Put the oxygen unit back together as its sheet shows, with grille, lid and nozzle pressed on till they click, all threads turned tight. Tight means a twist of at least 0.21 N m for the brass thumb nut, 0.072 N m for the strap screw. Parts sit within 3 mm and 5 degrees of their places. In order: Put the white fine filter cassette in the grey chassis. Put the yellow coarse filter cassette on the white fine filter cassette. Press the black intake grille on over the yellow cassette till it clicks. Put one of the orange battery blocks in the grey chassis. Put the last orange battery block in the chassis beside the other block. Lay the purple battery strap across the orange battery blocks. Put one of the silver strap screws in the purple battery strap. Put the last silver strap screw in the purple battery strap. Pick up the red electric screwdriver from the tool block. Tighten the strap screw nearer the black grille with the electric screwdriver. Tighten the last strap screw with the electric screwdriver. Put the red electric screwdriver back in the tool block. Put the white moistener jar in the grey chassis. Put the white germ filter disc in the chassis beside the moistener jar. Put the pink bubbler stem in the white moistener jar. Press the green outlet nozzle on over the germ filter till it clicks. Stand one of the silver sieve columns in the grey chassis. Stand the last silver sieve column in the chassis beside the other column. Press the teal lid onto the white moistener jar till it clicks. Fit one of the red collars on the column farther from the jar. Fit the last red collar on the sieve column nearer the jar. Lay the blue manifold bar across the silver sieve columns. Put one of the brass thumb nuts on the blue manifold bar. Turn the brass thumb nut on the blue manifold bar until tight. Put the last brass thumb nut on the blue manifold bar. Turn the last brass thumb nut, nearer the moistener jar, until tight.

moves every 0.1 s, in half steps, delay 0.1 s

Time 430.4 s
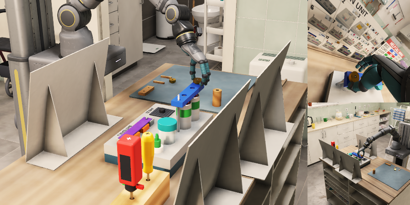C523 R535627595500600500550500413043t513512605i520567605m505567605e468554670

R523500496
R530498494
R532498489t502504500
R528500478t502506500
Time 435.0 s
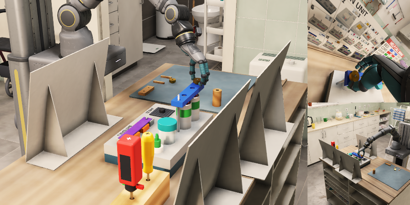C523 R534627596500600500550500413036t513515604i520564605m505563605e467554670

R498500499500394500500t501509499i499496500m500496499
R501496498500380500500t500501500i500499500m500499500
R501494496499374497500t500507499i500495499m500497500
R501492496501378496500t499500500i500498500m501502501
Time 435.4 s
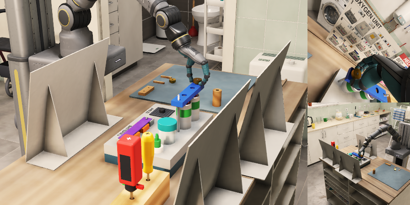C523 R533629597498600501584502446026t513521604i520561605m505559604e457552657

R500492496502404494500t500502500i500496500
Ri500498500m500500501
R498496499501510496500t501510498i500495499m500495499
R499500502500572500500t501515496i499494499m499492498
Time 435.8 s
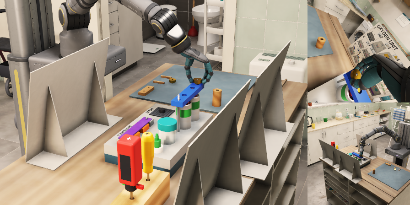C523 R534628596499600500600501500026t513521604i520558605m506560605e452561644

R499502502500614500500t500508498i499496499m500496499
R499502502500634500500t501509498i499496499m500497499
R498500499499642497500t503511497i499495498m500496498
R499498497498644499500t503512496i499493498m500495498
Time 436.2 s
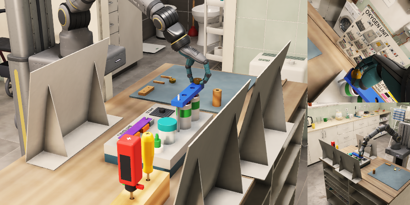C523 R534628597498600501588502453022t512524604i520558605m505557605e456553654

R501496496496644499500t503514496i499492498m500494498
R501494496494638500500i498490498m500493498
R501492498492608499500
R501494498491572501500t504515495m500495498
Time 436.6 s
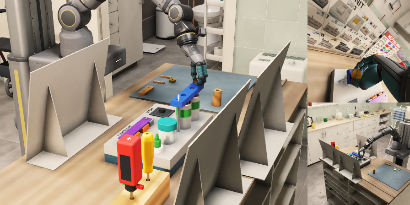C523 R534628597500600504529503404022t512524603i521560605m505557604e472557673

R497494497496538500500
R499496497497518501500t505517495i499495499m500494499
Rt504519494i499492498m500492498
hold
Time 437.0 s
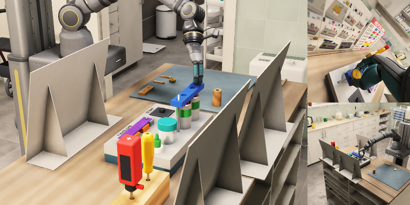C523 R534628597500600501498501400021t513523604i520557605m505556604e477564677

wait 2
R499496497500502500500t501510498i500496499m500496499
R500496496500498500500t500501500i500501500m499500500
R500496496500460500500t500499500m500501500
R499500497500414500500t500499500i500502500m500502500
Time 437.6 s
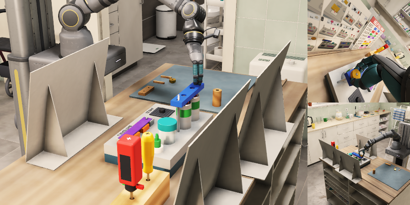C523 R534628597500600501497501400022t513522604i520557605m505556605e477564677

R498502499503378499500t500499499i500503500m501503500
R497502501501362498500t500499499m500503500
R499498502499356497500i500501500
R504498501499354497500t500499500i500501500
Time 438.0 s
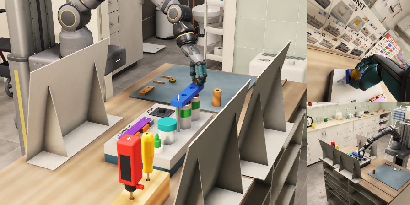C523 R533628596499600502550503413027t513520604i520560605m506558604e467554669

R506494500499354497500
R504492500500360494500t500500501i500501501m500503502
R501492498501390492500t500503501
R498492495i500501500
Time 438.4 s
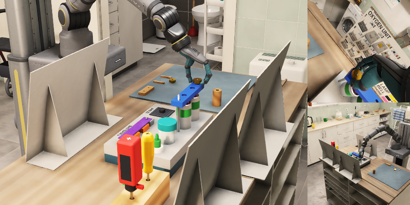C523 R534628597497600500597503475029t513519604i520561605m505559604e453556649

R499496497501508496500t500504500
R500500500500572500500i500496499m500498499
R501500503500614500500t500508498i500493499m500495498
R499500502500634500500t501515495i499490498m500491497
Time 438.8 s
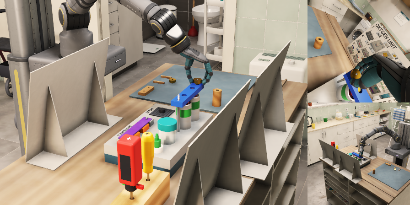C523 R534628596499600500599501487027t513522605i520561605m505560605e451558646

R500498500499640497500t503519493i499491498m500491497
R499498497499644497500t504518494
R501496498496644499500i499491499
R501494496494638500500m500492498
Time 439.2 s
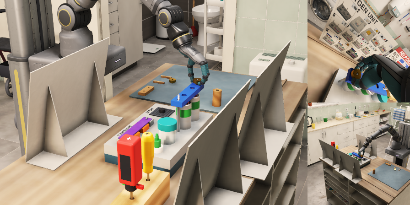C523 R533629597499600503563503422020t511525603i521557604m505557604e463552665

R503494499493608502500i498491498
R503494499493572502500
hold
R501494498497516501500t506519494m500494498
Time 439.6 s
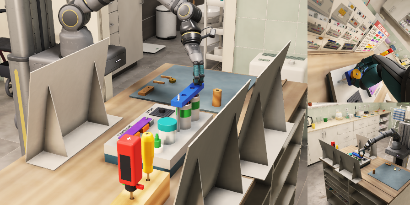C523 R534628597500600501504501400020t510524604i521556605m505556604e476562676

hold
hold
hold
Rt504514496i499494498m500495498
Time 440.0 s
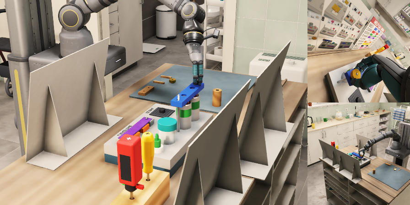C523 R534628597500600500497500400020t511524604i520557605m505556605e477564677

Rt501505499i499498500m500498500
Rt500499500i500501500m500501500
Rt500499500i500501500m500501500
Rt500499500i500502500m500502500
Rt500499500i500503500m500503500
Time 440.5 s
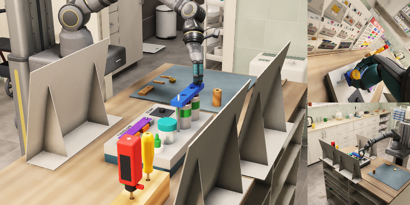C523 R534628597500600500497500400025t511521604i520558605m505557605e477564677

Rt501498500
Ri500501500
hold
Rt500499500
R498500499500494500500t501499500
R499500497500456500500i500501500m500501500
R499502497503412499500t501499500
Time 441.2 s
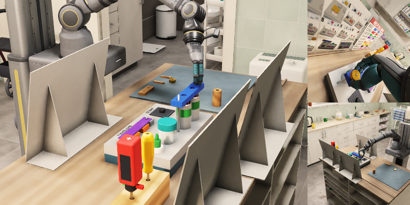C523 R534628597500600500498500400029t511518604i520560605m505560605e477564677

R496502499503376499500
R497500501501358498500
R501498503499352497500
R504494501497356497500
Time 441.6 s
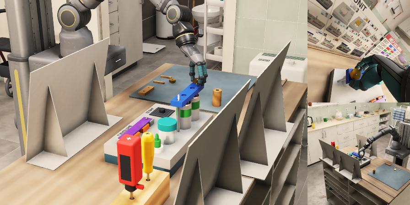C523 R533629596499600502552503415030t512518604i520561605m505559604e466553668

R505492498498388495500m501504502
R503490497500426494500m501504503
R503492499501460496500m501504502
Rt500503500i500497500m500498500
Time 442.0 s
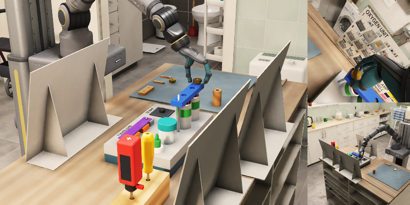C523 R534628597499600500594501465031t512518604i520562605m506561605e453554651

R500498500501494498500t500505500i500492500m500494499
Ri500495500
Rt500504500m500494500
Rt500499500i499501500m500495500
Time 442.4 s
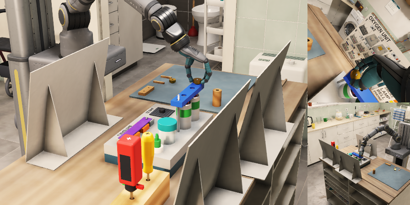C523 R534628596500600500596500473024t512521604i521557606m506558605e451555649

Rt501506499i499495499m500497499
Rt502517494i498489497m499493496
Rt503527489i498484495m499488494
R498500499500506500500t502521493i498488497m499491496
R500500500500532500500
R500500500501564503500i498488496
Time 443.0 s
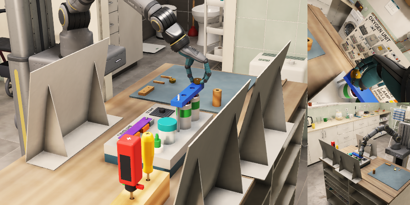C523 R534628596500600500596500472020t512524604i521556605m505556605e451555649

R500500500502588501500
R498500499500598500500
R499500497498598499500t504523492i498487496m500489496
R499498497498592499500t505526490i497486496m500487495e579520597
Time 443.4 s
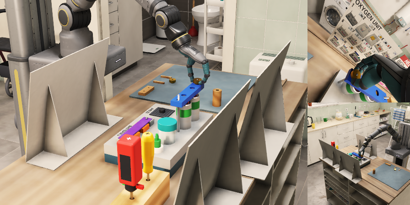C523 R534628597499600502577502436020t511524604i521556605m505556605e458551659

R499496497496580500500t506528488i497484495m500486494
R501496498497566501500t507528488
R502496501497542501500t508528488
Rt510528488
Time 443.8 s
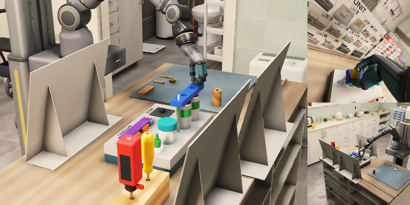C523 R534628597500600501540501409018t508525603i521555605m506555604e470555673

R501498498498510499500
hold
Rt513528488
hold
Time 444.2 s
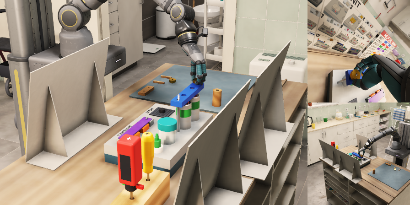C523 R534628597500600500531500405018t507525603i521555605m506555604e472557675

R500498500500500500500
hold
Rt513529487i497484494
Rt507515496i498492498m499493498
